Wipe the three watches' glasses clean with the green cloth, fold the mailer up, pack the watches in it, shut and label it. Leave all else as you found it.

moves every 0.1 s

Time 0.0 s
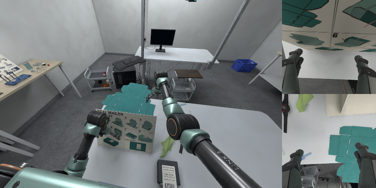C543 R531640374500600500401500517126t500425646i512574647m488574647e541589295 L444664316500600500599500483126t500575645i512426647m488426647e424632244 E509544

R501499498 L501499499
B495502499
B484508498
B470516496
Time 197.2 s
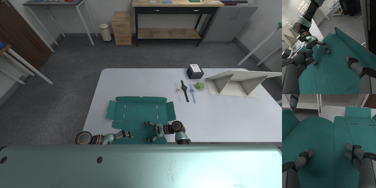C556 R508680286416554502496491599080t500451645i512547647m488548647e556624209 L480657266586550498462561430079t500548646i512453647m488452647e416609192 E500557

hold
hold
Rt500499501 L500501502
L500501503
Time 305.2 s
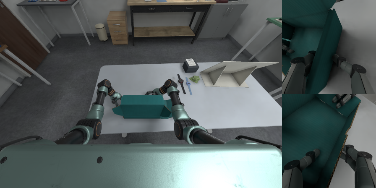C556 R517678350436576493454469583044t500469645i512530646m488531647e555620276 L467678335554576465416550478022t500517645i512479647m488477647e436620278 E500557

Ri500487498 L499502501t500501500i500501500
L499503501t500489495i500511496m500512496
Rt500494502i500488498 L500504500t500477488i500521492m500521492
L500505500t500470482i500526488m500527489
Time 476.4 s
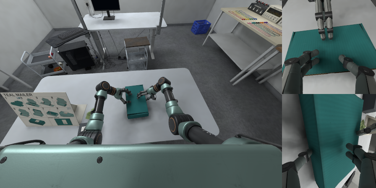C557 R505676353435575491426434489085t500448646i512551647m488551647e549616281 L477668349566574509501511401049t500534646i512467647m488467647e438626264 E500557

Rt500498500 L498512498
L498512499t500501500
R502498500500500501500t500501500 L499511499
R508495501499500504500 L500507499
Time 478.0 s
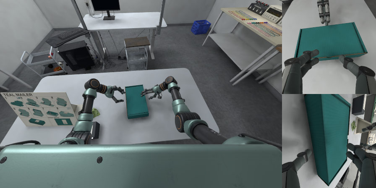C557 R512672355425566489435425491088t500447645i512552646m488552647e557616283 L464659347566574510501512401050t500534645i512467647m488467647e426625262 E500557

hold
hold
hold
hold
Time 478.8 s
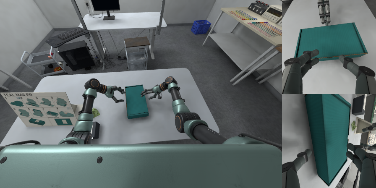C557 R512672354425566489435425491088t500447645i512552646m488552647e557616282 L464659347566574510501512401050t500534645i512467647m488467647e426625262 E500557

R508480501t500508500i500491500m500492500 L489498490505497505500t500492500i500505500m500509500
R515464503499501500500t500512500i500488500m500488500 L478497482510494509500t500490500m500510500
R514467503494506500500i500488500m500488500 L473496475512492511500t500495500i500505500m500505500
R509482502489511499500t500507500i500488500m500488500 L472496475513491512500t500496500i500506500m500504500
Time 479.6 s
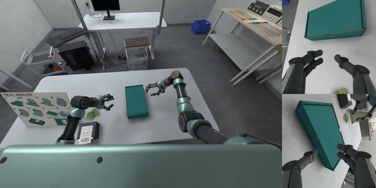C557 R519659357424564491436428526043t500466646i512526647m488526647e561616283 L444657333538581545513543411029t500523645i512476647m488478646e409623231 E500557

R506494503486514499500t500512500i500495500m500495500 L473497476512492512500
R506493503487514499500t500511500i500495500m500495500 L474497477512492512500
R506494503487514499500t500508498i500493498m500493498 L474498478513491512500
R506494504487514499500t500503500i500498500m500498500 L474497478513491512500
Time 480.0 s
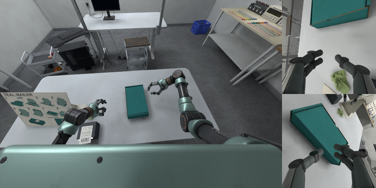C557 R521657359423564494443436551023t500478645i512519646m488519646e563616283 L432656325518576562514560422030t500524645i512477647m488477647e398613214 E500557

R506494504487513499500t500507498i500495499m500495499 L474497478513492512500
R507494504486513500500t500516495i500489497m500489497 L473498477513492512500
R506494503486513500500t500500501i500502501m500502501 L474498478512492512500
R506493504487514499500 L474498478512491512500
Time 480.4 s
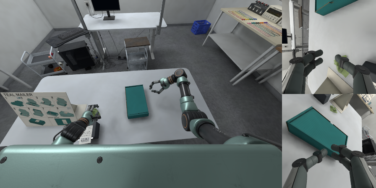C557 R524655361423563496453447570008t500488642i512513645m488513645e565615284 L422655317501567574512573433030t500524645i512477647m488477647e392602201 E500557

R506494504487514499500t500491503i500507502m500507502 L474497478513491512500
R507494503487513499500 L473498477513491512500
R506494503486513499500 L473498478513491512500
R506494504487514499500 L475498480512492512500
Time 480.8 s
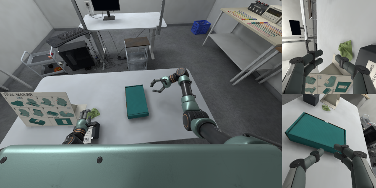C557 R526653363423564499469465589023t500479645i512520647m488520647e567615285 L409654308480550584505587450030t500524645i512477647m488477647e394595191 E500557

R506494504487514499500 L484498487508495508500
R506494503487512499500
R504496502492508500500
hold
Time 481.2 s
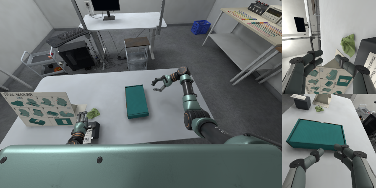C557 R528651365423564501483478596024t500479645i512520647m488520647e568614285 L406654306475544586502589455030t500524645i512477647m488477647e397594188 E500557

R500499499
R500498499500500500500
hold
B499500500
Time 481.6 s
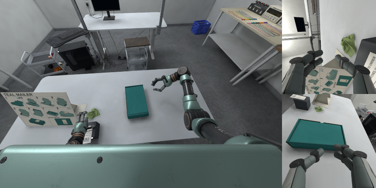C557 R528651365423564501483479596024t500479645i512520647m488520647e568614285 L406654306475544586502589455030t500524645i512477647m488477647e397594188 E500557

B492498502
B479495506
B464491510
B451489513
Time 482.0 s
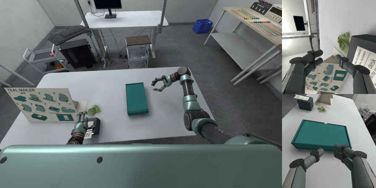C557 R528651363424564500483479596024t500479645i512520647m488520647e568614284 L406654304475545586503589454030t500524645i512477647m488477647e397594188 E500557

B443487515
L501498496 B441486515
B443486515
B449488514
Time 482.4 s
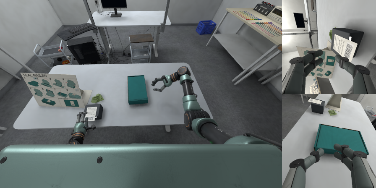C556 R528651365423564501483478596024t500479645i512520647m488520647e568614286 L406654306475544586502589455030t500524645i512477647m488477647e398594188 E500557

B462491511
B476495507
hold
hold
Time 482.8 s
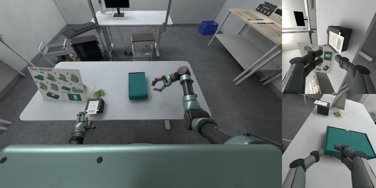C556 R528650366423564501483478596024t500479645i512520647m488520647e568614287 L406654307475544586502589455030t500524645i512477647m488477647e397594189 E500557

hold
hold
hold
hold
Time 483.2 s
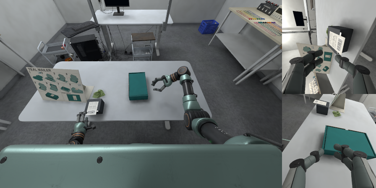C557 R528651364423564501483479596024t500479645i512520647m488520647e568614284 L406654306475545586502589455030t500524645i512477647m488477647e397594187 E500557

hold
hold
hold
hold
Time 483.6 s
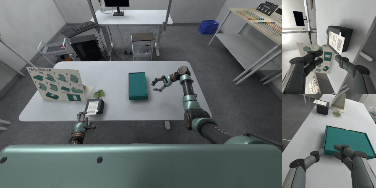C557 R528651365423564501483479596024t500479645i512520647m488520647e568614285 L406654306475544586502589455030t500524645i512477647m488477647e397594187 E500557

L498512502505500500500
L497525504509500501500
L497532505510500501500
L498530505509500501500
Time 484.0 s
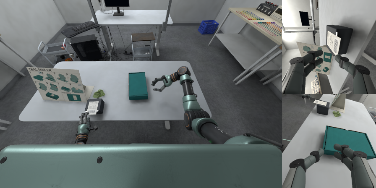C556 R528651365423564501483478596024t500479645i512520647m488520647e568614285 L405664308474534590502594465030t500524645i512477647m488477647e407602187 E500557

L498528507508501500500
L498526509508501500500
L498519512506501500500
L499510514
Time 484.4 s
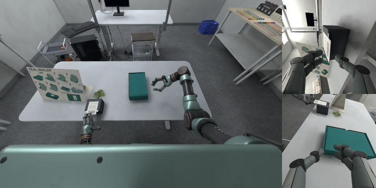C557 R528651365423564501483478596024t500479645i512520647m488520647e568614285 L404673312475526593501596473030t500524645i512477647m488477647e415611193 E500557

L499503516501500500500
L499501516
L500500512
L500500506
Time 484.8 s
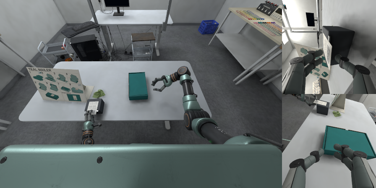C557 R528651365423564501483479596024t500479645i512520647m488520647e568614285 L404674318475525593501597474030t500524645i512477647m488477647e416614197 E500557

hold
Li500501500m500501500
Lt500495500i500505500m500505500
hold
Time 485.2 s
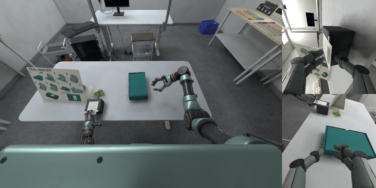C557 R528651365423564501483478596024t500479645i512520647m488520647e568614285 L404674319475525593501597474025t500521645i512479647m488479647e416615198 E500557

Lt500495500i500505500m500505500
Lt500495500i500505500m500505500
Lt500495500i500505500m500505500
Lt500495500i500506500m500505500
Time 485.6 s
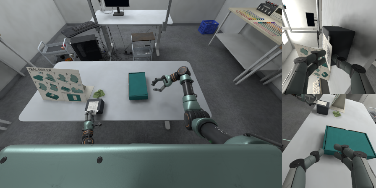C557 R528651365423564501483479596024t500479645i512520647m488520647e568614285 L404674319475525593501597474013t500515645i512485647m488485647e416614198 E500557

Lt500495500i500506500m500505500
Lt500495500i500506500m500505500
Lt500495500i500506500m500505500
Lt500495500i500506500m500506500
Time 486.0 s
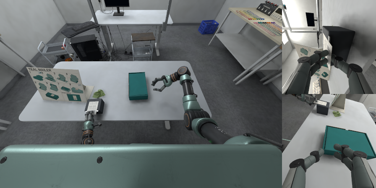C557 R528651365423564501483478596024t500479645i512520647m488520647e568614285 L404674319475525593501597474001t500509645i512491647m488491647e416614198 E500557

Lt500495500i500505500m500506500
Lt500497498i500504498m500503498
Lt500491495i500508495m500506496
Lt500486492i500513493m500510494
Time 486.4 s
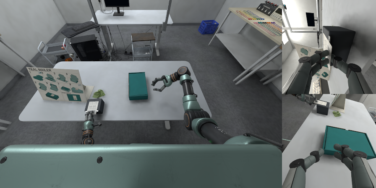C557 R528651365423564501483479596024t500479645i512520647m488520647e568614285 L404674319475525593501597474000t500507645i512493647m488494646e416615198 E500557

hold
Lt500486493i500513494
Lm500510496
hold
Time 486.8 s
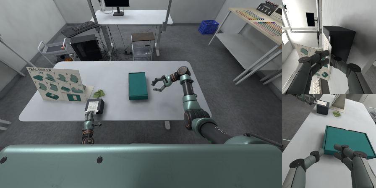C557 R528651365423564501483478596024t500479645i512520647m488520647e568614285 L404674319475525593501597474000t500507644i512493646m488494646e416615198 E500557

hold
hold
hold
hold
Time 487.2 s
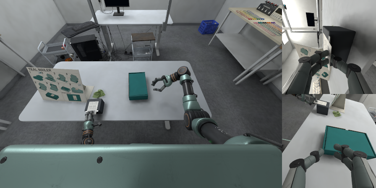C557 R528651365423564501483479596024t500479645i512520647m488520647e568614285 L404674319475525593501597474000t500507644i512493646m488494646e416615198 E500557

hold
hold
L500496499
L500491499
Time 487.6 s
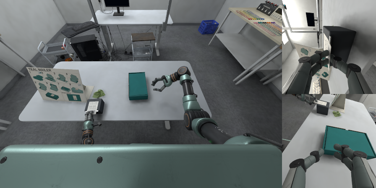C557 R528651365423564501483479596024t500479645i512520647m488520647e568614285 L404673319475525593501597474000t500506644i512493646m488494646e416614198 E500557

L500488500
L500486502
L500485503
L500485505
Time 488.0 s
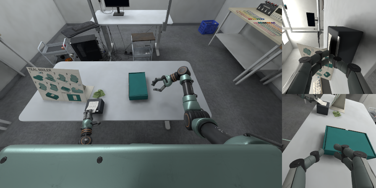C557 R528651365423564501483478596024t500479645i512520647m488520647e568614285 L404668320475526593501597474000t500506644i512494646m488494646e414613197 E500557

L500484505
L500481505499500500500
L500476503497500500500
L500472501494500500500
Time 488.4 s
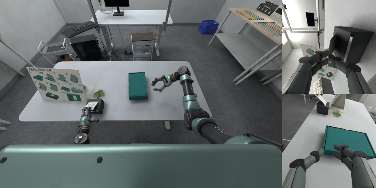C557 R528651365423564501483479596024t500479645i512520647m488520647e568614285 L403661322475527593501596472000t500506644i512494646m488494646e409610196 E500557

L500469500493500500500
L500468500492500500500
L501474499493500499500
L501486499
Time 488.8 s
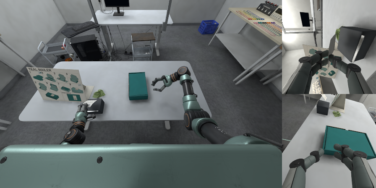C557 R528651365423564501483479596024t500479645i512520647m488520647e568614285 L404649322476538589502592461000t500506644i512494646m488493646e396602197 E500557

hold
hold
L501499499
hold
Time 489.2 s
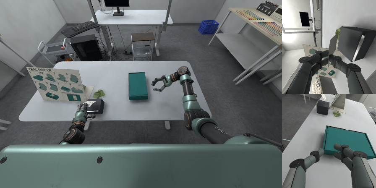C557 R528651365423564501483478596024t500479645i512520647m488520647e568614285 L404649322475538589502592461000t500506644i512494646m488493646e395602198 E500557

hold
L507496516505505502500
L514492533510511503500
L519490542512514503500
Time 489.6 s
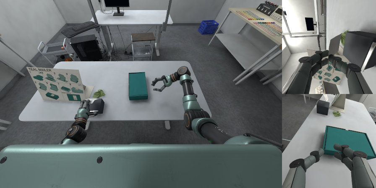C556 R528651365423564501483478596024t500479645i512520647m488520647e568614285 L407647331483529594496595470000t500506644i512494646m488493646e398606200 E500557

L521491541511515503500
L524493539510516503500
L527494537510517503500
L527496532508516502500
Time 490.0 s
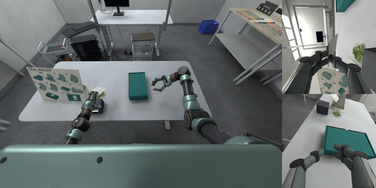C557 R528651365423564501483478596024t500479645i512520647m488520647e568614285 L418644347503515599488598486000t500506644i512494646m488493646e405616210 E500557

L525497527505514502500
L525498524503514503500
L530500526503516503500
L535502527502518503500t500488494m500511495
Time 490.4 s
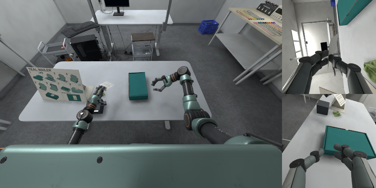C557 R528651365423564501483478596024t500479645i512520647m488520647e568614285 L430644358524510597482598494000t500506644i512494646m488493646e411622221 E500557

L538503527501519503500
L540504524500519504500
L540504521499519504500
L541504519498520503500
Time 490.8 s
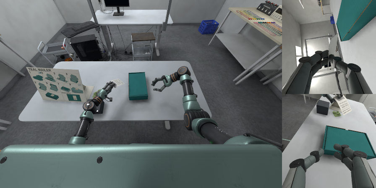C557 R528651364423564501483478596024t500479645i512520647m488520647e568614284 L445645366545511589477597500000t500506644i512494646m488494646e419627235 E500557

L540504516496519503500
L539504513496519503500
L539503511495519504500
L538502508495518504500
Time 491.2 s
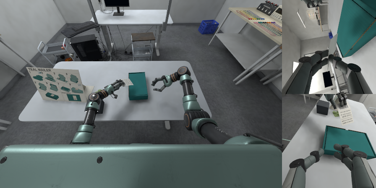C557 R528651364423564501483478596024t500479645i512520647m488520647e568614284 L464648372568519571472596501000t500506644i512494646m488494646e425628250 E500557

L537501506494518504500
L536500504494518504500
L534499501494518504500
L533499499493518504500
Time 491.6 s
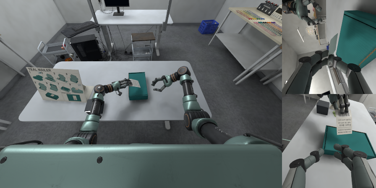C557 R528651364423564501483478596024t500479645i512520647m488520647e568614284 L479649373582528550467594501000t500506644i512494646m488494646e432626263 E500557

L531497497493518505500
L529496496493517505500
L528495494492517505500
L524496494493515505500
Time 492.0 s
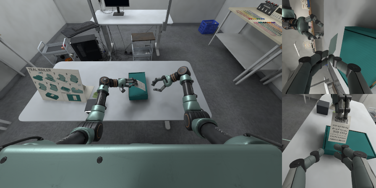C557 R528651364423564501483478596024t500479645i512520647m488520647e568614284 L491648371589538526461592500000t500506644i512494646m488494646e438621275 E500557

L514496496496509503500
hold
hold
hold
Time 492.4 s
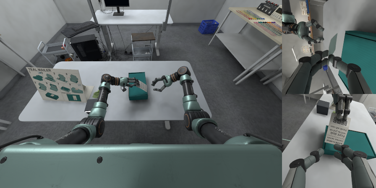C557 R528651364423564501483478596024t500479645i512520647m488520647e568614284 L494647370590540520459591500000t500506644i512494646m488494646e440619279 E500557

L499499499
hold
hold
L499499499
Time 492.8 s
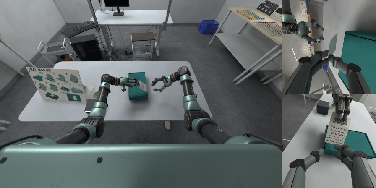C557 R528651364423564501483479596024t500479645i512520647m488520647e568614284 L493647370590540520459591500000t500506644i512494646m488494646e440619279 E500557

L499499499
hold
hold
hold
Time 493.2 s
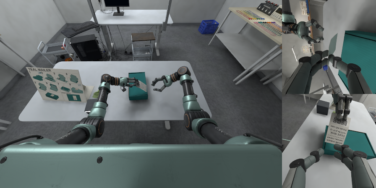C557 R528651364423564501483478596024t500479645i512520647m488520647e568614284 L493647370590540520459591500000t500506644i512494646m488494646e440619279 E500557

B506500503
B518501508
B533502515
Lm500512494 B543503519
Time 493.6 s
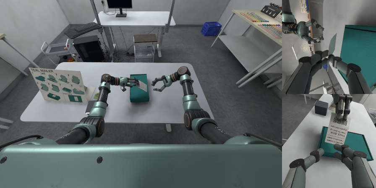C556 R528650366423564501483478596024t500479645i512520647m488520647e568614284 L493647372589540521459591501000t500506644i512494646m488494646e440619280 E500557

B546503520
B540502517
B527501512
B510501505
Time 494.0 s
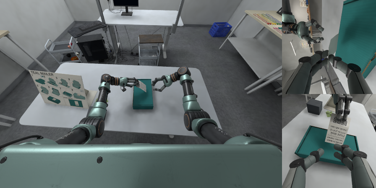C557 R528652362423564500483479596024t500479645i512520647m488520647e568614280 L493648369590540520460591499000t500506644i512494646m488494646e441619275 E500557

hold
hold
hold
hold
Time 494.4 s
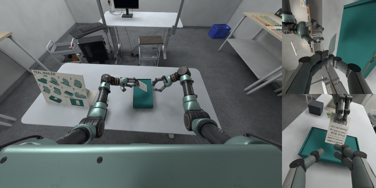C556 R528650365423564501483478596024t500479645i512520647m488520647e568615285 L493647371590540520459591501000t500506644i512494646m488494646e440619280 E500557

hold
hold
hold
hold
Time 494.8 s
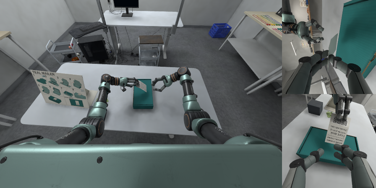C557 R528651364423564501483478596024t500479645i512520647m488520647e568614284 L493647370590540520459591500000t500506644i512494646m488494646e440619278 E500557

hold
R498512510 L502508501500500502500
R496524522 L505516503500500503500
R496521519 L505514502500500503500
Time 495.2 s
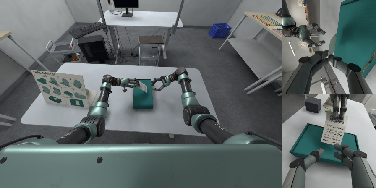C557 R527657370423564500483479596024t500479645i512520647m488520647e567611289 L495652371589542520457590500000t500506644i512494646m488494646e441619280 E500557

R498509508
hold
hold
hold
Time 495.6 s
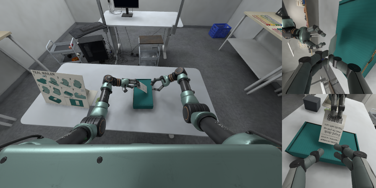C557 R527658371423564501483478596024t500479645i512520647m488520647e566609291 L495652371588543520456590500000t500506644i512494646m488494646e442619280 E500557

hold
hold
R500499500 L500500501
hold
